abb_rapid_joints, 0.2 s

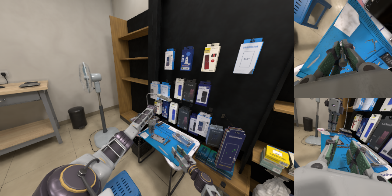R joints 38 -10 -56 49 134 -20 70, 627 330 81, 38 92 -4, 93 -38 0, 34. L joints 49 39 -13 49 35 -98 131, 651 611 78, 1 1 -100, 53 85 1, 9. Torso joints 44. Camera 89 71 690, 64 69 -34, 73 -68 0
T_ROB_R: MoveAbsJ [38.4,-10.4,-56.1,49.4,134.0,-20.5,70.0], vmax, fine, tool0;
T_ROB_R: g_MoveTo 34.2;
T_ROB_L: MoveAbsJ [48.9,39.2,-12.5,49.0,34.8,-98.0,131.1], vmax, fine, tool0;
T_ROB_L: g_MoveTo 8.6;
Set_torso [43.5];

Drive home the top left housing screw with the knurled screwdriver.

T_ROB_L: MoveAbsJ [49.3,40.2,-14.9,49.2,37.1,-97.8,112.5], vmax, fine, tool0;
T_ROB_L: g_MoveTo 0.5;
